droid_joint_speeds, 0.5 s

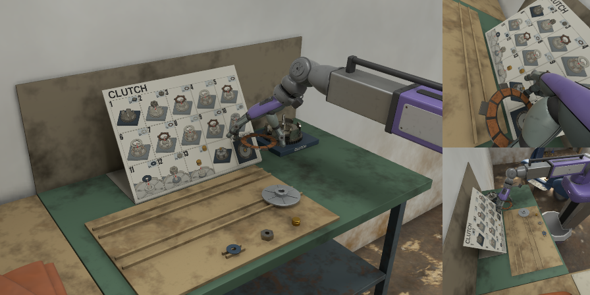R joints -12 93 151 25 -65 -46, 724 231 107, 1 -1 -100, 61 80 0, 93, tips 21 -18 118, 24 130 102, 4 113 119, -15 124 110, -32 110 93. Torso joints 638. Base. Camera -258 863 656, 80 -42 -44, -46 -89 1

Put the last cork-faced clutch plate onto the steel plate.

[0.31, 0.02, 0.060, 0.09, -0.12, -0.20, 0.00, 0.000, 0.000, 0.000, 0.000, 0.000, 0.000, 0.000, 0.000, 0.000, 0.000, 0.000, 0.000, 0.000, 0.000, 0.000, 0.000, 0.000, 0.000, 0.000]
